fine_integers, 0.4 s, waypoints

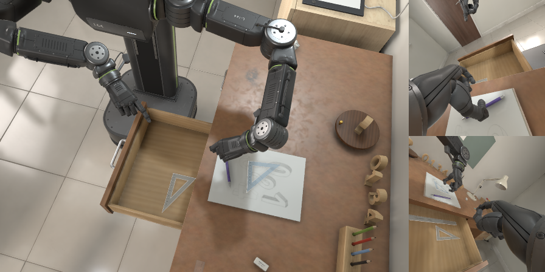R 393 166 268, 25 34 -91, 54 72 42, 0, tips 27 66 79, 24 92 102, 4 33 54, -8 32 50, -18 31 46. L 404 449 203, -14 -6 -99, -40 92 0, 26, tips 14 -13 90, 13 -66 91, 5 -37 62, -8 -34 55, -18 -33 50. Camera 817 455 1142, -42 -8 -90, -26 97 4
39262,16568,26840,9318,27896,6224,0,2735,6574,7930,2431,9219,10190,426,3330,5419,-799,3190,4963,-1826,3138,4601,40445,44942,20264,6056,-29250,434,2587,1370,-1268,9039,1335,-6551,9121,532,-3679,6223,-815,-3429,5464,-1760,-3316,4977

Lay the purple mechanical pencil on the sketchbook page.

39259,16566,26847,9457,27887,6143,0,2811,6593,7950,2434,9152,10203,414,3343,5439,-826,3146,4985,-1853,3122,4682,38115,43234,24317,7971,-29291,526,2649,1370,-1169,9009,1335,-6651,9121,532,-3681,6234,-815,-3329,5564,-1733,-3323,4993
